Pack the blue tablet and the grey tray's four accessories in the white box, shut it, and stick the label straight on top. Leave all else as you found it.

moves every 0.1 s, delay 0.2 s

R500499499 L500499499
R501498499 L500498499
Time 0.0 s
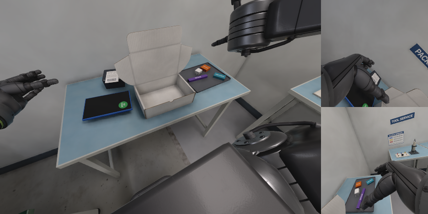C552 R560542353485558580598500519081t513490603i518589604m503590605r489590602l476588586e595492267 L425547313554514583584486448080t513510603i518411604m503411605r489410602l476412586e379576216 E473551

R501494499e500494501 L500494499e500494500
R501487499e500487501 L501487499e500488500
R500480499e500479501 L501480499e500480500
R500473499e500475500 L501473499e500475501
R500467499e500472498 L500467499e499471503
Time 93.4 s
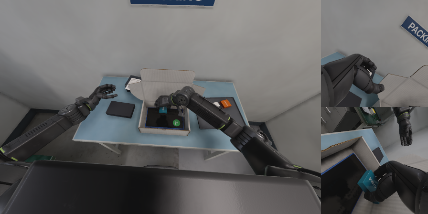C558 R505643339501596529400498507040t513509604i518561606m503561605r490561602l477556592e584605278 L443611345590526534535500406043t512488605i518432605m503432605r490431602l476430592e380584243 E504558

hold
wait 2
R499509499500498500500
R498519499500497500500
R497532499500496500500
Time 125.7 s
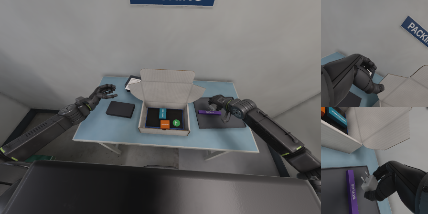C558 R577641339516595528437488577033t513510605i518556605m504556605r489556602l477572592e617592243 L443611345590526534535500406043t512488605i518432605m503432605r490431602l476430592e380584243 E504558

R430491479500478500500
R428497485500479501500
R426501489500479501500
R426503492500479501500
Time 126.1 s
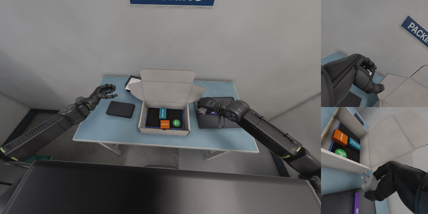C558 R558637332510595530423488562033t513510605i518556605m504556605r489556602l477572592e617592245 L443611345590526534535500406043t512488605i518432605m503432605r490431602l476430592e380584243 E504558

R426505493500480500500
R426505493500480500500
R426505493500480500500
R426505494500480501500
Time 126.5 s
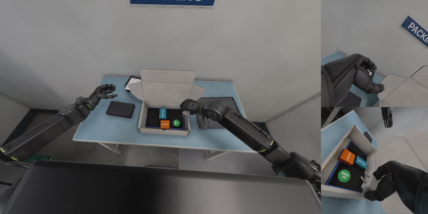C558 R532639330502595531410489542033t513510605i518556605m504556605r489556602l477572592e605603255 L443611345590526534535500406043t512488605i518432605m503432605r490431602l476430592e380584243 E504558

R426505494500480501500
R427505494500480501500
R430504494501481500500
R440503494501484500500
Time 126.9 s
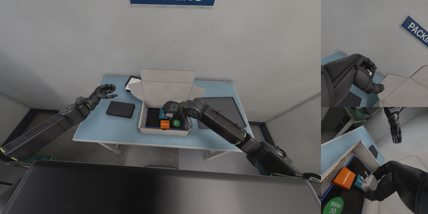C558 R508641328495595531403488521033t513510605i518556605m504556605r489556602l477572592e591609266 L443611345590526534535500406043t512488605i518432605m503432605r490431602l476430592e380584243 E504558

R453502495501487500500
R470501496500491501500
hold
R495500498
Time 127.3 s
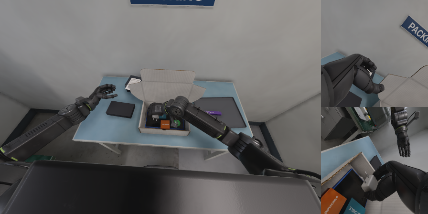C558 R493642327491595530401489507033t513510605i518556605m504556605r489556602l477572592e582610272 L443611345590526534535500406043t512488605i518432605m503432605r490431602l476430592e381584243 E504558

hold
hold
Rt499524495i499489497r501497499
hold
hold
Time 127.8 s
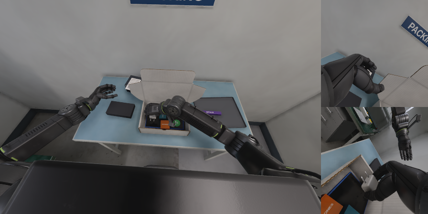C558 R490642327490595530401488504033t513510605i518556605m504556605r489556602l477572592e579610274 L443611345590526534535500406043t512488605i518432605m503432605r490431602l476430592e380584243 E504558

hold
R502499499
hold
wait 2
R500509499500502500500
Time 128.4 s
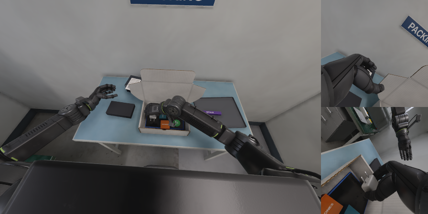C558 R490642327489595530401488504033t512510605i518556605m504556605r490556602l477572592e579610274 L443611345590526534535500406043t512488605i518432605m503432605r490431602l476430592e380584243 E504558

R499519498500503500500
R498532498500503500500
R498540498500503500500
R499541498
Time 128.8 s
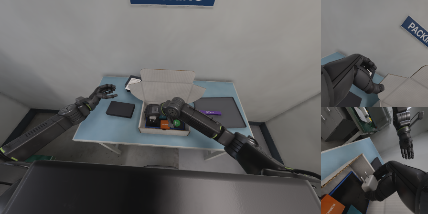C558 R490647327490595530401488506033t512510605i518556605m504556605r490556602l477572592e578611272 L443611345590526534535500406043t512488605i518432605m503432605r490431602l476430592e380584243 E504558

R499537498
R500529498
R501522499
R501514499
